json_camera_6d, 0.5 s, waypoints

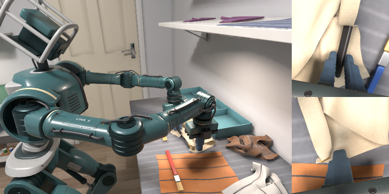R 211 199 738, 6 88 48, 97 -17 18, 0. L 148 142 876, 13 97 19, -97 16 -20, 15. Base. Camera 498, -7 -92 -39
{"right": {"position": [0.211, 0.199, 0.738], "rotation": [-0.239, -0.454, 0.858, 0.969, -0.166, 0.182], "gripper": 0.000}, "left": {"position": [0.148, 0.142, 0.876], "rotation": [0.223, 0.159, -0.962, -0.967, 0.163, -0.197], "gripper": 0.015}, "base": [0.000, 0.000, 0.000]}

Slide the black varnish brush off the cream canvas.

{"right": {"position": [0.212, 0.200, 0.739], "rotation": [-0.238, -0.446, 0.863, 0.970, -0.161, 0.184], "gripper": 0.000}, "left": {"position": [0.146, 0.138, 0.887], "rotation": [0.225, 0.161, -0.961, -0.967, 0.162, -0.199], "gripper": 0.009}, "base": [0.000, 0.000, 0.000]}
